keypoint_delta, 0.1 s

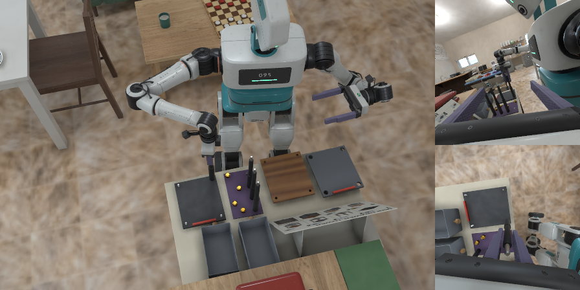R -77 1627 923, -1 100 0, 6 0 100, 27. L 364 1486 1059, -97 7 -23, -22 19 96, 128. Base. Camera 1819, -3 85 52, 100 3 0

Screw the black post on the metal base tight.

R500501500513500501487500499 L500500500500500500500500500
